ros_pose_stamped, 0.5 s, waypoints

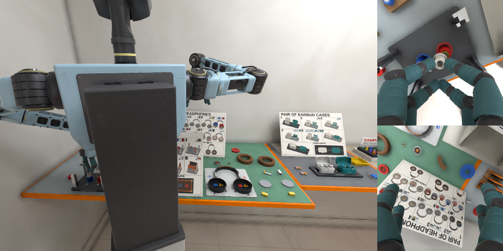R 331 -361 380, 0 0 -100, 0 100 0, 112, tips 19 -66 131, 19 66 131, -19 66 131, -19 -66 131. L 326 190 95, 2 2 -100, -80 -60 -3, 10, tips 19 13 130, 19 -13 131, -19 -7 130, -19 4 131. Base. Camera -522 27 590, 87 -35 -35, -37 -93 0
right_pose: {position: {x: 0.3312, y: -0.3606, z: 0.3797}, orientation: {x: 0.000, y: -1.000, z: 0.000, w: 0.001}}
right_gripper: {position: 0.1117}
right_thumb: {thumb_x: 0.0186, thumb_y: -0.0659, thumb_z: 0.1311}
right_index: {index_x: 0.0186, index_y: 0.0657, index_z: 0.1312}
right_middle: {middle_x: -0.0186, middle_y: 0.0657, middle_z: 0.1312}
right_ring: {ring_x: -0.0186, ring_y: -0.0657, ring_z: 0.1312}
left_pose: {position: {x: 0.3261, y: 0.1899, z: 0.0953}, orientation: {x: -0.895, y: 0.446, z: -0.006, w: 0.013}}
left_gripper: {position: 0.0098}
left_thumb: {thumb_x: 0.0186, thumb_y: 0.0125, thumb_z: 0.1300}
left_index: {index_x: 0.0186, index_y: -0.0135, index_z: 0.1307}
left_middle: {middle_x: -0.0186, middle_y: -0.0066, middle_z: 0.1304}
left_ring: {ring_x: -0.0186, ring_y: 0.0040, ring_z: 0.1305}
base: {forward: 0.0000, left: 0.0000, turn_left: 0.000}

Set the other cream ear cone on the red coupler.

right_pose: {position: {x: 0.3322, y: -0.3608, z: 0.3793}, orientation: {x: 0.000, y: -1.000, z: 0.000, w: 0.001}}
left_pose: {position: {x: 0.3175, y: 0.1886, z: 0.0733}, orientation: {x: -0.889, y: 0.458, z: 0.000, w: 0.011}}
left_gripper: {position: 0.0000}
left_thumb: {thumb_x: 0.0186, thumb_y: 0.0011, thumb_z: 0.1251}
left_index: {index_x: 0.0186, index_y: 0.0059, index_z: 0.1215}
left_middle: {middle_x: -0.0186, middle_y: 0.0106, middle_z: 0.1207}
left_ring: {ring_x: -0.0186, ring_y: -0.0143, ring_z: 0.1198}
